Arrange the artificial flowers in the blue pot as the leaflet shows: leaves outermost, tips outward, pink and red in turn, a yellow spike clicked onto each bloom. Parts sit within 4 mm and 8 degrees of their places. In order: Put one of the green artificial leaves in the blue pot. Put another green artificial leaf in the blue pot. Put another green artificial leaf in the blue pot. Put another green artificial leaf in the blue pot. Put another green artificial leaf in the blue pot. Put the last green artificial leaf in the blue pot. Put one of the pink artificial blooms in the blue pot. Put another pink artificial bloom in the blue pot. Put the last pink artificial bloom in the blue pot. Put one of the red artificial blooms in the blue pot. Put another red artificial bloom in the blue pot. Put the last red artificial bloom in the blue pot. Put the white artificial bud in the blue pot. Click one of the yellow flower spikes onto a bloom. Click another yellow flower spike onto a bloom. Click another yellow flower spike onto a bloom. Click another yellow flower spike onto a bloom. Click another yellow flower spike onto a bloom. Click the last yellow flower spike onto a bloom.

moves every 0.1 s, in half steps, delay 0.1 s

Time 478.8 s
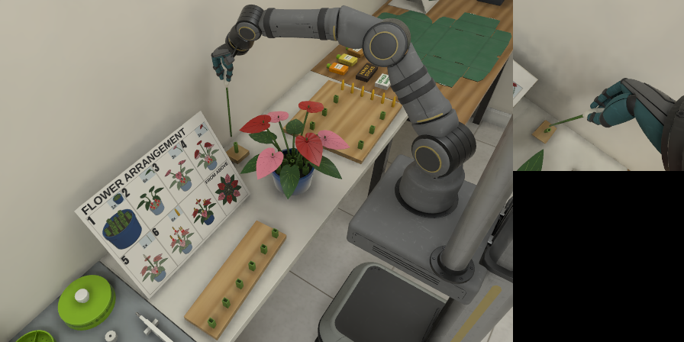C547 R464660495500600502425499566008t511529605i518549605m504550606e557618447

R548388456522470483500t501510497i500496500m500495497
R573402435525468481500t501511497i500495500m500492496
R593414423520474484500i499493499m500490496
R605422421509490491500
R608428425498504500500
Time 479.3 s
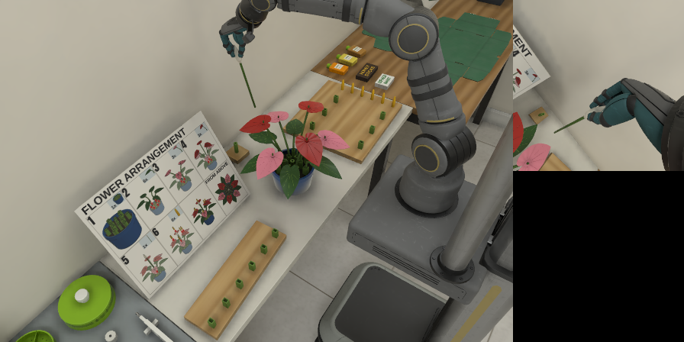C547 R479639483509598518414499550007t512529605i518548606m503549605e571606434

R601438434487514506500t499502499i500500499m500499500
R590450443483520510500t499504499i500502499m500498500
R575470453480520512500t500506498i500504499
R561492464481520510500t500509497i500501498m501496499
R552522470483518508500t501510497i500498499m501494498
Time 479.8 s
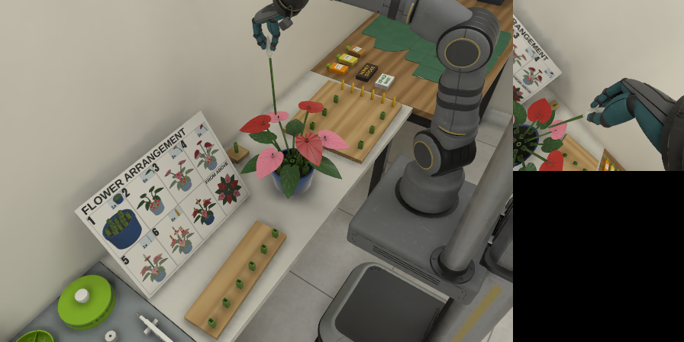C547 R497630470503600507420498560008t512530604i518551605m503550606e583600413

R545550476487514506500t501510497i499494499m501492497e521506430
R539584481491510505500
R532608484496506503500
R526620487496504501500t499501500i500495500m499497498
R521618491t498502500i500493500m499496497
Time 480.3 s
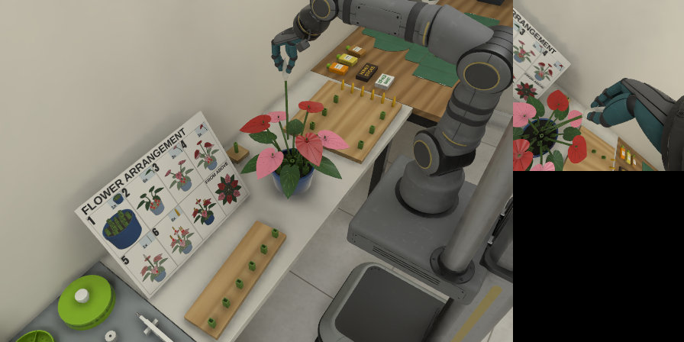C547 R505647465500600501425499566008t513529605i517550606m504549606e588602400

R517600492t498504499i500492499m499496495
R513578496t499508498i500492498m500496496
R506546497t501511497i500493497m501496497
Rt502514496i500500499m502496500
hold
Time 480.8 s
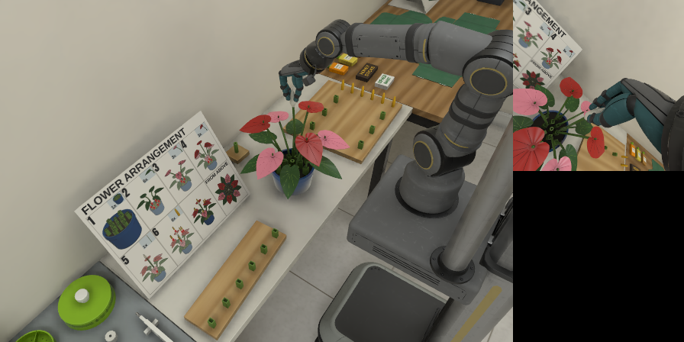C547 R508662463500600500425500566007t511528605i519546606m503548604e589602399

R500500502
Rt500503499i498499499m499498500
Ri498497498m499496500
Rt500504498i498496497m499494499
R499500504t500506497i499494497m500493498
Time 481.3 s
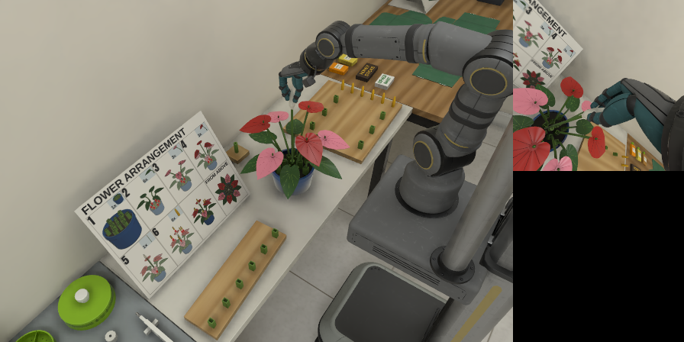C547 R508663463500600500425500566008t512528605i517549605m503548606e589602399

Rt501509497i500494498m501493497
Rt501511496i501493499m502494496
hold
hold
R500482502t499504500i500501500m500501500
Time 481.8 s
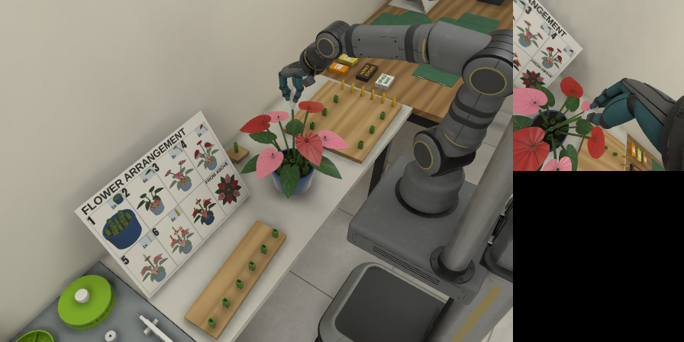C547 R508663464500600500425500566007t513528604i518547605m504547605e589602399

R500464502t499507500i499502500m499502500
R500444502t500510499i498502500m498501500
R498438504502500500500t500512498i498500500
R493442507t501511497i499496499m499496499
R488454515506500499500t501510496i500492498m501493498
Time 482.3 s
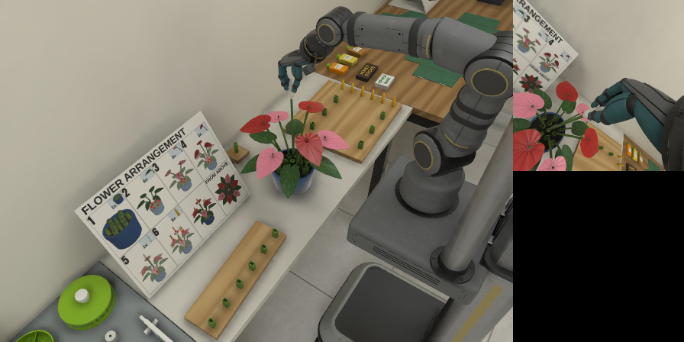C547 R508652464500600501425499566007t512532605i517552606m501551606e589602399

R476462527511500495500
R465466538517500494500
R463476540519500494500
R470488532517500496500
R491516511512500498500
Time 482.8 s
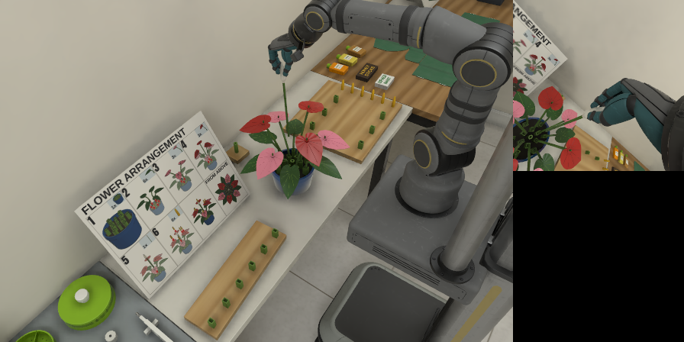C547 R501646471504599511425495566006t513531605i517550606m502549606e585601405

R509542489
R524566471e510510451
R531574462
R530568468
R525554475
